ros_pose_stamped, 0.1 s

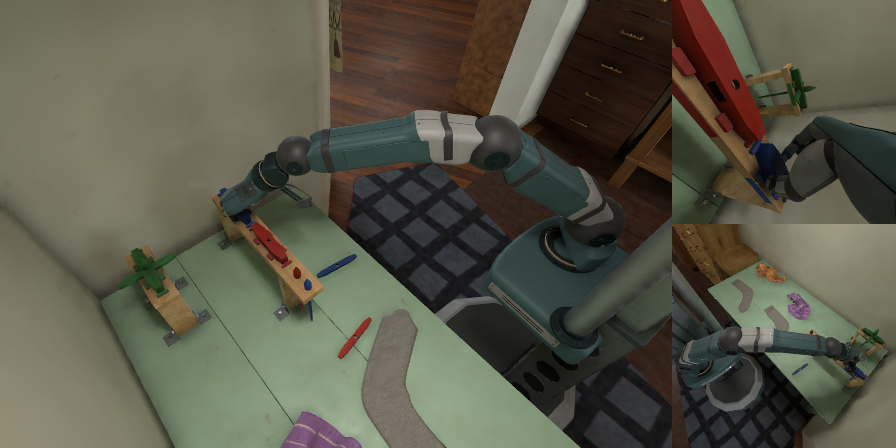R 567 600 189, 56 -2 -83, 5 100 1, 11, tips 16 28 124, 15 63 126, 7 45 63. Base. Camera -32 755 854, 50 -37 -78, -59 -81 0
pose: {position: {x: 0.5675, y: 0.5997, z: 0.1894}, orientation: {x: 0.026, y: 0.956, z: -0.004, w: 0.291}}
gripper: {position: 0.0109}
thumb: {thumb_x: 0.0156, thumb_y: 0.0278, thumb_z: 0.1243}
index: {index_x: 0.0154, index_y: 0.0629, index_z: 0.1256}
middle: {middle_x: 0.0068, middle_y: 0.0446, middle_z: 0.0626}
base: {forward: 0.0000, left: 0.0000, turn_left: 0.000}

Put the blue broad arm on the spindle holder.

pose: {position: {x: 0.5684, y: 0.5994, z: 0.1892}, orientation: {x: 0.027, y: 0.956, z: -0.005, w: 0.291}}
gripper: {position: 0.0139}
thumb: {thumb_x: 0.0156, thumb_y: 0.0248, thumb_z: 0.1243}
index: {index_x: 0.0160, index_y: 0.0658, index_z: 0.1256}
middle: {middle_x: 0.0068, middle_y: 0.0447, middle_z: 0.0627}
